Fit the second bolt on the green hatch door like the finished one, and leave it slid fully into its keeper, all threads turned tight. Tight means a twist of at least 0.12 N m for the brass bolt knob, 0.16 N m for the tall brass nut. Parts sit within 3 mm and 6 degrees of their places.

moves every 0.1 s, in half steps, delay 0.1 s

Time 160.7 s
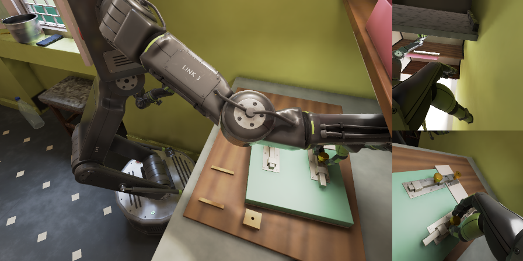C546 R587615336502600499476501597022t515528624i524564626m506565625r490541566l479539560e523566319 L466638478546428551424497564096t515512623i521394624m504394625r487393622l472396602e401608502

R498500499498548499500t501514496i499493497m500494497r500500497
R498500499498586499500t501509497i499495498m500496498l501500497e422498422
R497498498500600500500t501511497i498493498m500494498r500500497
R497498498501600498500t502515495i498490497m500491497r500500497l501501498
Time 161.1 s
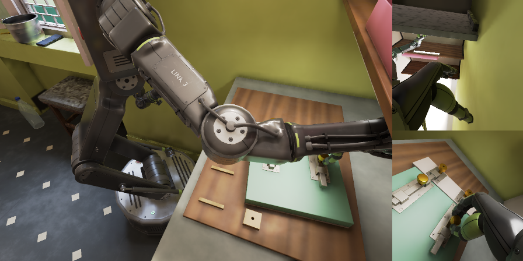C546 R587615335501600498521501598018t515531623i524563625m506565624r490541563l479539557e513567310 L467638478546428551424497564096t515512623i521394624m504394625r487393622l472396602e401608502

R499498502501590498500t503520493i498488496m499489496l500500498
R499496504501582498500t503519494i498488497r499500497l500500498
R499498504501574498500i498490497m499490497l500500498
R499498504501566498500t503517494m500491497r500501497l500501498
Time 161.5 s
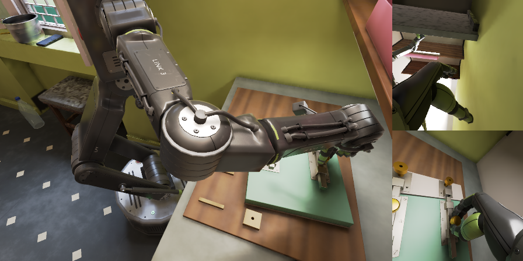C546 R586615335501600499576500565017t514531624i524562625m505564624r490541560l479540554e500554296 L466638478546428551424497564096t515512623i521394624m504394625r487393622l472396602e401608502

R501498503500560500500t503515495i499492497m500493497l500501498
R499498504502556501500t503513496i499493498m501494498r500501498l500501498
R499498504502560501500t503510498i499495499m500495499
R499498502500568500500i499496499m500496499r499501499l500501499
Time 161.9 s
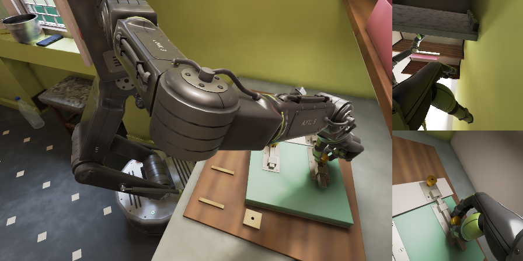C546 R586615336500600501597499526018t514530624i524562625m506564625r490541557l478541552e500540295 L466638478546428551424497564096t515512623i521394624m504394625r487393622l472396602e401608502

R499498502500574500500t503509498e498574506
R499498502500584500500t503507498m500496498r500501499
R501500503500596500500t502506499i499496499m500497499
R501500503500604500500t502505499r500501500
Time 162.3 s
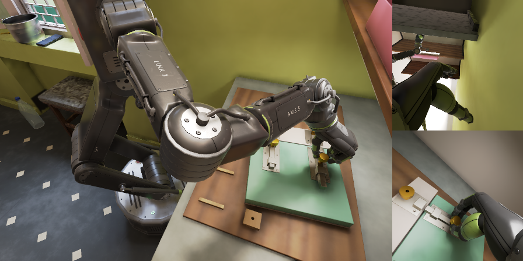C546 R586615336501600502594500467018t515530624i524563626m506564625r490542556l478542551e500555297 L466638478546428551424497564096t515512623i521394624m504394625r487393622l472396602e401608502

R499498504499606502500r500500501
R498498506499578502500l501499501
R498498506499536502500
Ri499497499
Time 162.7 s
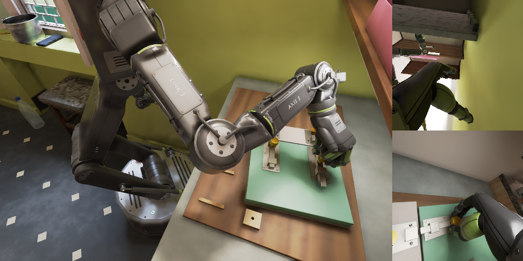C546 R587615336502600502556501417019t516530624i524562625m506565625r490542557l478541552e508575311 L467638478546428551424497564096t515512623i521394624m504394625r487393622l472396602e401608502

Rt501505499r500500501
Rl500500501
R496500502
Rt500503499i500498499m500498499
R496498499500498500500t500501500i500499500m500499500
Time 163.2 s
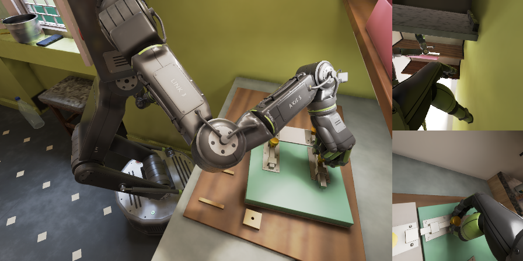C546 R586615336502600502555501417019t516530624i524562625m506565625r490542558l478541553e509576312 L466638478546428551424497564096t515512623i521394624m504394625r487393622l472396602e401608502

R497498498500486500500t500498500i500501500m500501500l500500499
R497500498500448500500t500496500i500503500m500503500
R497500498500412500500t500495500i500507500m500506500e451424429
R496496499500396500500t499494500i499508500m500506500r500498503l500500502
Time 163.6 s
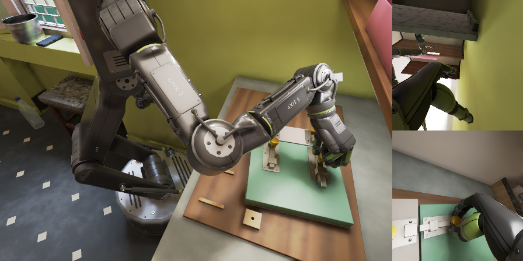C546 R586615335501600502569500428023t516528624i524565626m506566625r490542558l478541552e506573307 L467638478546428551424497564096t515512623i521394624m504394625r487393622l472396602e401608502

R497494501502396501500t499496500m500503500r500498504l500500503
R499494504502412501500i500502500r500499503l500499503
R503494507501426498500r500500502
R502496504501432498500r500500502l501498504
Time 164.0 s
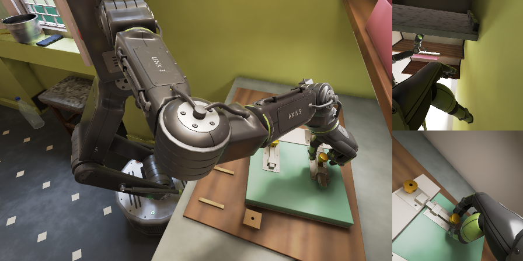C546 R585615335500600501600500493034t515522624i523572626m506571625r490540561l478541555e499549295 L466638478546428551424497565096t515512623i521394624m504394625r487393622l472396602e401608502

R502496501501438498500r500500502
R503496499501444498500r500500502
R503496499500446500500r500500502l500500502
R502498501500444500500r500500502e488584499
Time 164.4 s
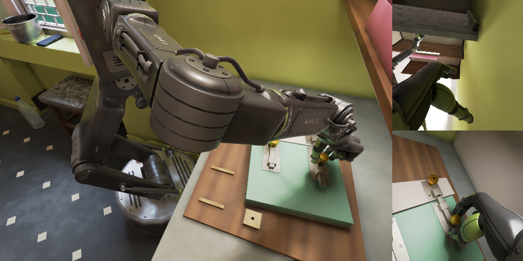C546 R586615335501600500592499539034t515522624i524572626m506571625r490540564l479539558e500538295 L466638478546428551424497564096t515512623i521394624m504394625r487393622l472396602e401608502

R499498502500432500500
R499498502500422500500
R501498503500414500500
R501498503498410499500
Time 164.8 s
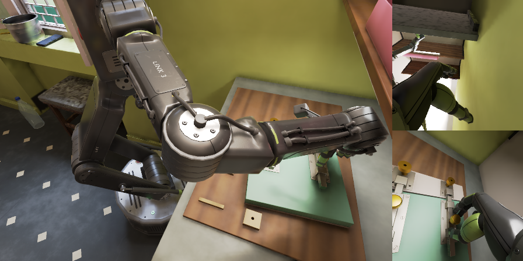C546 R586615334501600500562499578034t515522624i524572626m506571625r490540566l478539560e501558298 L466638478546428551424497564096t515512623i521394624m504394625r487393622l472396602e401608502

R501500503498404499500
R501500503498400499500
R498496503499408502500
R497494501497444501500
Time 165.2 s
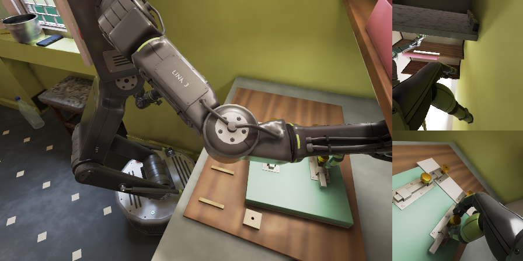C546 R587616335502600500496500600034t515522624i524572626m506571625r490540566l478539560e517567313 L466638478546428551424497564096t515512623i521394624m504394625r487393622l472396602e401608502

hold
R495498497497498501500
R497498498
hold
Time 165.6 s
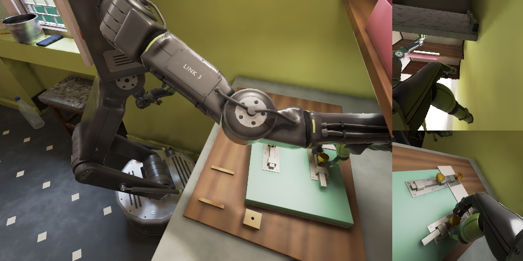C546 R586616335502600500472501596034t515522624i524572626m506571625r490540566l478539560e523566320 L467638478546428551424497564096t515512623i521394624m504394625r487393622l472396602e401608502

Rt500505500i500494500m500495500
R499498502500504500500
R498498499500506500500i500494500m500495500
R498498499500506500500t500504500i500496500m500496500
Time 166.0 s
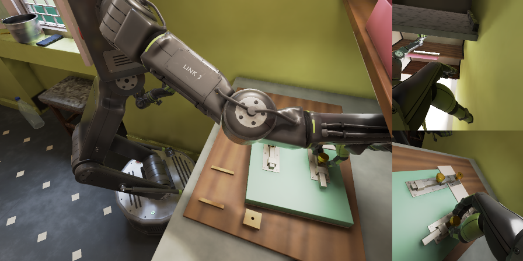C546 R586616335502600500473501596027t515525624i524567626m506567625r490540566l478539560e523566320 L467638478546428551424497564096t515512623i521394624m504394625r487393622l472396602e401608502

R497498501500504500500t500504500
R497498501500504500500t500503499i499497499m500498499l501500499
R498498499498516499500t501510497i499494498m500495497r500500497l501501498
R498498499498550499500t501514495i499492497m500493496l501500497
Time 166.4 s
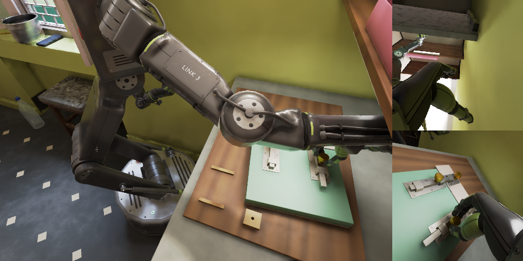C546 R586616335502600500476501597021t515529624i524564626m506565626r490540566l479539560e522566319 L466638478546428551424497564096t515512623i521394624m504394625r487393622l472396602e401608502

R498498499500582500500t501510497i499495498m500495498r500500497l501500497
R498498499500596500500t502513496i499494498m500493498r500500497
R497496501500596500500t502518494i498491497m500491496r500500497l500500497
R499496502501588498500t503521493i498489497m500489496r500500497
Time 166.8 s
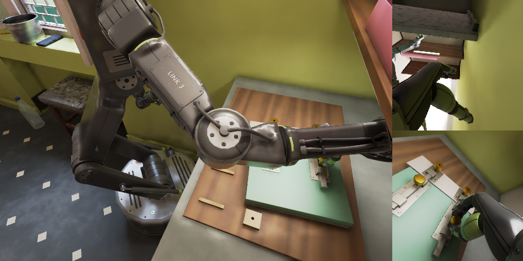C546 R586616334501600499529501596018t515531623i524563625m506565625r490540562l479539556e508567306 L466638478546428551424497564096t515512623i521394624m504394625r487393622l472396602e401608502

R499496504501580498500t503520493r500500497l500500498
R499496504501576498500t503521493m499489496r500501497l500501498
R498498506500572500500t502517495i499491498m499491497e483440479
R499498509500568500500i499491497l500501498e484494492
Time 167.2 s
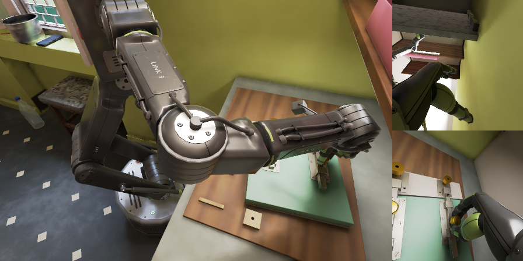C546 R586615334501600500580499561017t515531623i524562625m506564625r490540558l479539553e498553295 L466638478546428551424497564096t515512623i521394624m504394625r487393622l472396602e401608502

R500498507502568501500t503513496i499493498m500493498r499501499e486534500
R499498502500572500500t503511497i499495498m500494498r499501499l500501499
R499498502500580500500t503509498i499496499
R498498499500586500500t503507498i499496499m500495498r500501499l500501499
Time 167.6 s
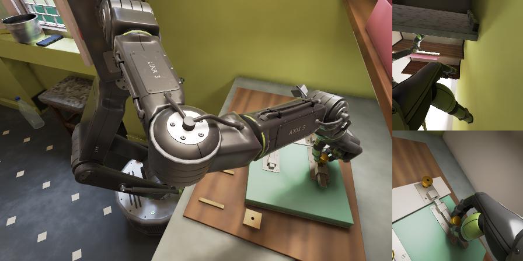C546 R586615336501600501599499514018t514531624i524562625m506564625r490542557l478541551e496555295 L466638478546428551424497564096t515512623i521394624m504394625r487393622l472396602e401608502

R500498500500596500500
R499498502499604502500t502507498r500501499
R499498504499606502500
R499498504499590502500t501509497
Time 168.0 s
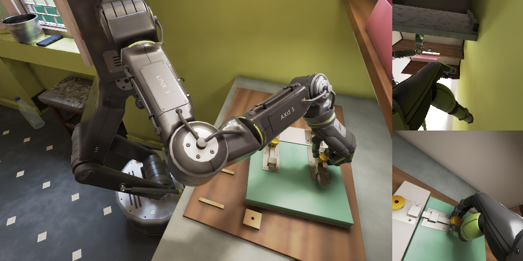C546 R586615335502600503584500446019t516530624i524563625m506564625r490543556l478542551e501571303 L466638478546428551424497564096t515512623i521394624m504394625r487393622l472396602e401608502

R498498506499550502500i499495498m500495498
Rt501508498
Ri499496499
R496496502499500502500t501509498i499495499
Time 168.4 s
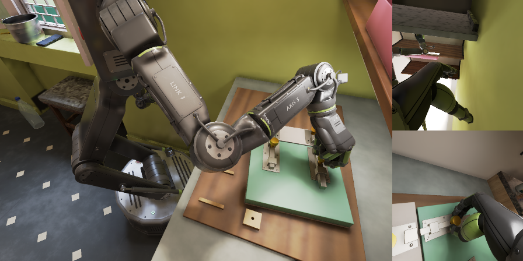C546 R586615335502600502555501416018t515530623i524563625m506564625r490543556l478542551e508579313 L467638478546428551424497564096t515512623i521394624m504394625r487393622l472396602e401608502

Rt501510497m500494498
Rt501512497i499494498
Rt501507498i499496499m500496499
R497496501500496500500t500501500i500499500m500499500
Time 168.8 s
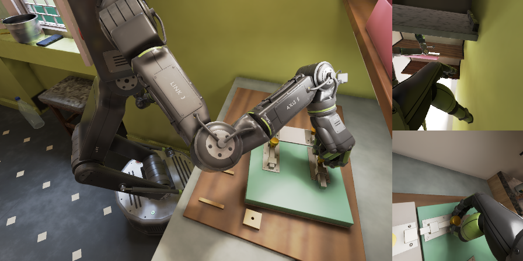C546 R586615335501600502555501416018t516530624i524563625m506564625r490543556l478542551e508579313 L467638478546428551424497564096t515512623i521394624m504394625r487393622l472396602e401608502

R497498498500478500500t500498500i500502500m500502500
R497498498500440500500t500496500i500504500m500504500
R497498498500406500500t499494500i500508500m500506500r500499501l500499501
R497498501502394501500t499494500m500505500r500499502l501497503
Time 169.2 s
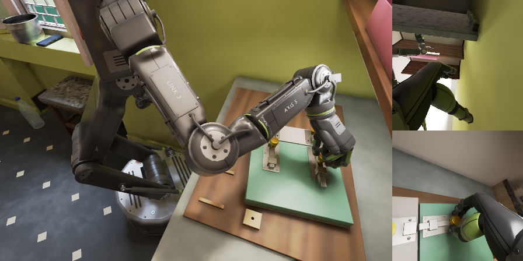C546 R586615335501600502572500430023t516528624i524565625m506566625r490543556l478542551e504575308 L467638478546428551424497564096t515512623i521394624m504394625r487393622l472396602e401608502

R498496503502398501500t500497500r500498506l500499504
R499494504501410498500i499501500r500499504l501499503
R502494504501422498500l501500505e493424478
R502496504501428498500r500500502
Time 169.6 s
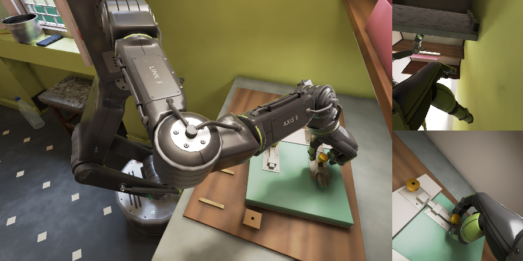C546 R585615335500600501600500498034t515523624i524572626m506571625r490541561l478540554e496557295 L466638478546428551424497565096t515512623i521394624m504394625r487393622l472396602e401608502

R503496502501432498500l500500504
R503498499501436498500r500500502l500500502
R501496498500434500500r500500502
R500498500500426500500r500500502
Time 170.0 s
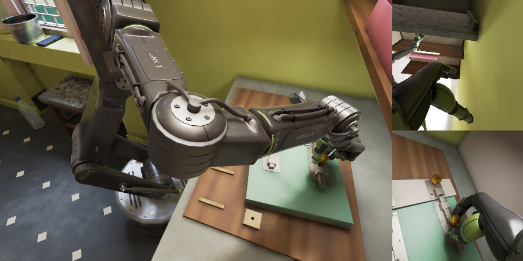C546 R586615335501600500588499547034t515523624i523572626m506571625r490541563l478539559e497549295 L466638478546428551424497564096t515512623i521394624m504394625r487393622l472396602e401608502

R501498503500420500500r500500502
R499500504500414500500
R501498503500408500500r500499501
R501498503500404500500
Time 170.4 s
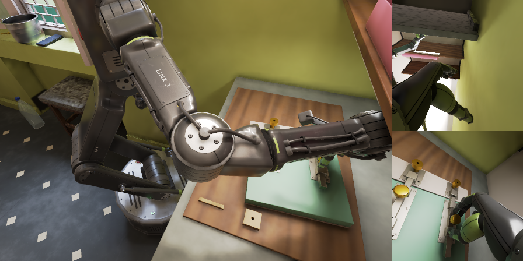C546 R586615334501600500547500588034t515523624i523571626m506571625r490541565l479539559e504564302 L466638478546428551424497564096t515512623i521394624m504394625r487393622l472396602e401608502

R501496503498400499500r500500501
R499494504498410499500
R499494502498450499500
R498496499497484501500
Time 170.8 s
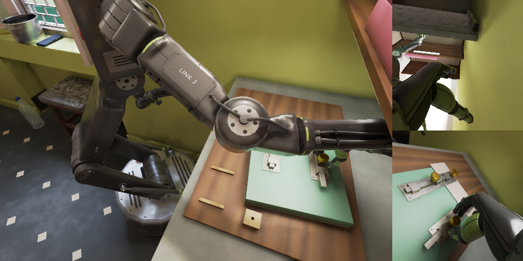C546 R586616335502600500478500597034t515523624i523571626m506571625r490540566l479539559e522567318 L467638478546428551424497564096t515512623i521394624m504394625r487393622l472396602e401608502

hold
hold
R497498501500504500500t500503501i500494500m500495500
R497498501500506500500
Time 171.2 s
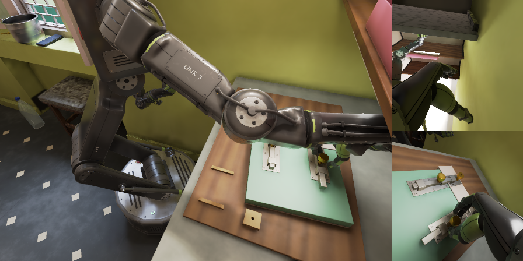C546 R586616335502600499471501596034t515523624i523571626m506571625r490540566l479539559e524566321 L466638478546428551424497564096t515512623i521394624m504394625r487393622l472396602e401608502

R498496499500506500500t500504500i500494500m500495500
R500496500500506500500t499505500i500496500m500496500
R499498502498504499500t500505499i500497499m500498499
R497498501498512499500t501514496i499493497m500494497r500500498l500500499
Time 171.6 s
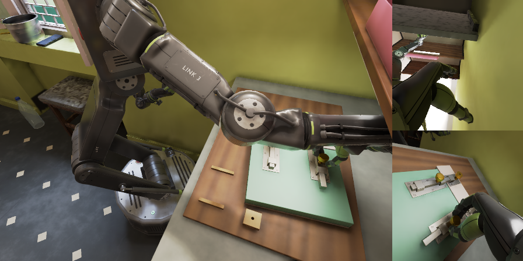C546 R586616335501600500475501597023t515527624i523565626m506566625r490540566l479539559e523566320 L467638478546428551424497564096t515512623i521394624m504394625r487393622l472396602e401608502

R498500499500546500500t501516495i499492497m499492497r500500497l501500497
R498500499500582500500t502519493i499491497m499491496r500500497e426502427
R498498499500596500500t502521493i499489497m499489496r500500497l501501497
R497498501501596498500r500500497
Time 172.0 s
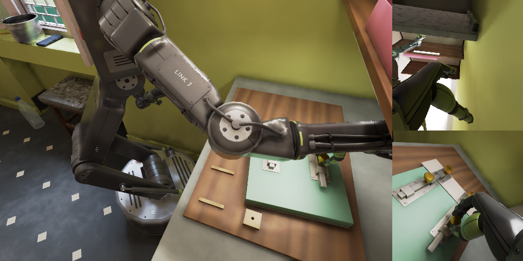C546 R586616334501600499509501600018t515531623i524563625m506565624r490540564l479539557e514567310 L467638478546428551424497564096t515512623i521394624m504394625r487393622l472396602e401608502

R499496502501590498500i498488497r500500497l500500498
R499496502500582500500t503518494i498489497r500500497l500500498
R501496503498576499500t503516495i498491497m500491497l500500498
R499498504499568497500t502514496i498493498m501493498r500501497l500501498
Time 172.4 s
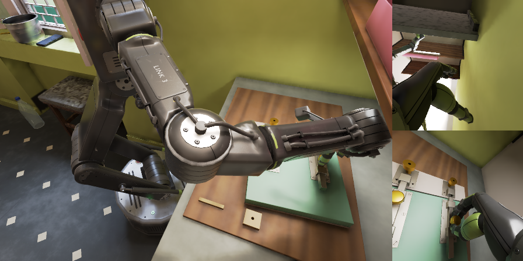C546 R586615334500600500569500572017t515531624i524562625m505564624r490540560l479540554e499557297 L466638478546428551424497564096t515512623i521394624m504394625r487393622l472396602e401608502

R499498504501558498500t502512497i498494498m501494498l500501498e513402499
R499498504503554499500t502510497i499495498m500495498e508452503 Le501498498
R499498504503556499500t502509497m500496498r499501499l500501499
R499498504500562500500t502508498i499496499m500497499
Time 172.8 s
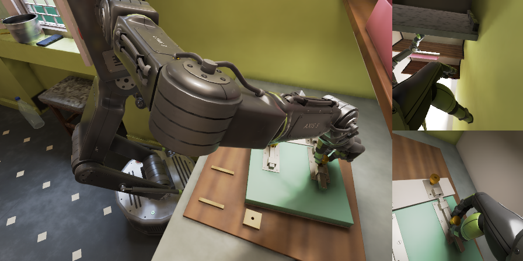C546 R586615335501600500594499534018t514530624i524562625m506564625r490541557l478541552e500538295 L466638478546428551424497564096t515512623i521394624m504394625r487393622l472396602e401608502

R499498502500570500500t502509498m500496499r500501499
R499498502500578500500t503511497i498494498m500494498r500501499
R501498503500590500500
R501498503500602500500r500501499
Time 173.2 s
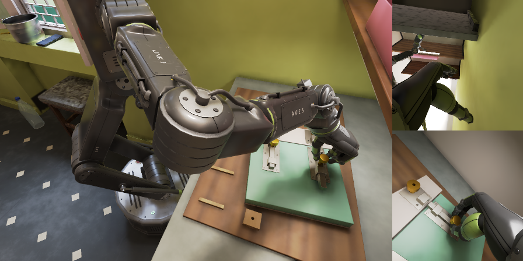C546 R586615335501600502599499484018t515531624i524563625m506565625r490542556l478542551e499551296 L466638478546428551424497564096t515512623i521394624m504394625r487393622l472396602e401608502

R499498504499608502500
R500498507499598502500
R499498509499558502500
hold
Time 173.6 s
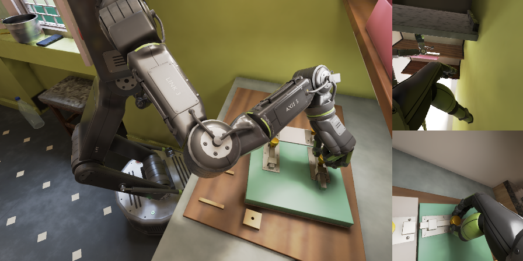C546 R586615335502600502561500421018t515531624i523563625m506564625r490543556l478542551e507575309 L466638478546428551424497564096t515512623i521394624m504394625r487393622l472396602e401608502

hold
hold
hold
R497498501500498500500t501508498i499495499m500496499
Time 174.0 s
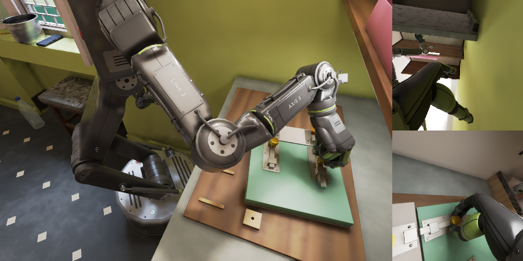C546 R586615335502600502554501416018t516531624i523563625m506564625r490543556l478542551e509576312 L466638478546428551424497564096t515512623i521394624m504394625r487393622l472396602e401608502

R498498499500488500500t500502500i500499500m500499500
R498498499500452500500t500499500i500501500m500501500
R497498498500414500500t500497500i500503500m500504500e452424427
R497498498502396501500t499495500i500505500m500506500r500500501
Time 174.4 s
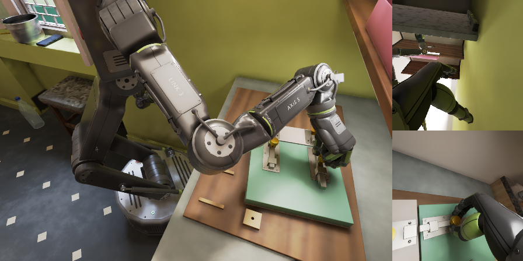C546 R586615335501600502567500426020t516529624i524564625m506565625r490543556l478542551e506573308 L467638479546428551424497564096t515512623i521394624m504394625r487393622l472396602e401608502

R497496501502394501500t499494500i500507500r500499502l500500503
R499496504501408498500i500505500m500503500r500498506l500499504
R501494506501426498500i500502500r500499504l501498506
R501496506502434501500
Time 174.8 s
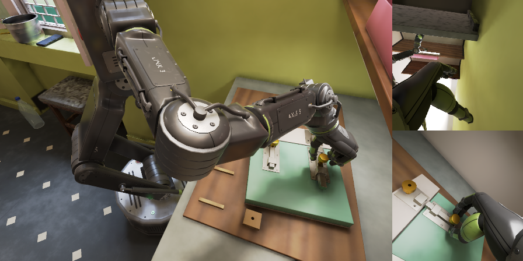C546 R585615335500600501600500492033t515523624i524571625m506570625r490542559l478541553e499549295 L466638478546428551424497565096t515512623i521394624m504394625r487393622l472396602e401608502

R502496501500438500500r500498503l500500502
R503498499501444498500r500498504l500500502
R501498498501448498500
R500498500500446500500
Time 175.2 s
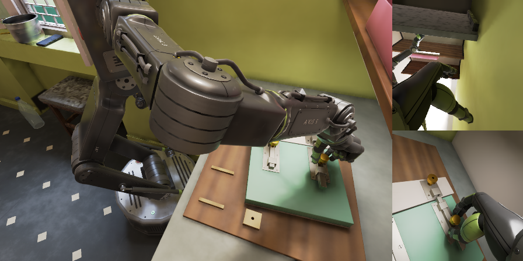C546 R586615335501600500593499538034t515522624i524571625m506571625r490539563l478540558e500539295 L466638478546428551424497564096t515512623i521394624m504394625r487393622l472396602e401608502

R502496501500436500500r500501501l500499501
R501498503500424500500r500501501
R499498504500418500500
R499500504498410499500
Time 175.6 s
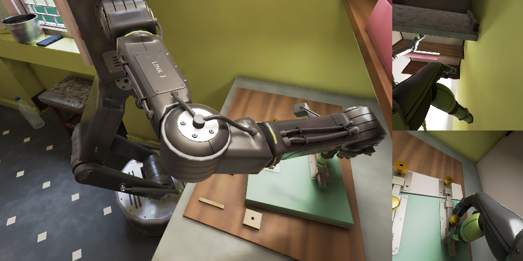C546 R586615334501600500565499576034t515522624i524571625m506571625r490540565l478539559e500558298 L466638478546428551424497564096t515512623i521394624m504394625r487393622l472396602e401608502

R501500503498404499500
R499498502497400501500
R499496502497400501500
R499494502499434502500
